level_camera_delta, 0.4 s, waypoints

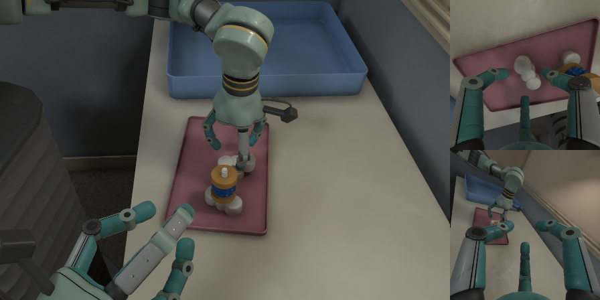R -47 323 206, 51 7 86, 86 -1 -51, 44, tips 0 -30 147, 26 15 147, -26 15 147. L 36 526 515, 0 100 0, 17 0 -98, 62, tips 0 39 147, 33 -20 146, -34 -20 146. Camera 594, 2 72 70, 100 -3 0

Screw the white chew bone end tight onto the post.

R500500500500500500501t500499500i500500500m500500500 L500525501500500500499t500501499i500501500m499500500
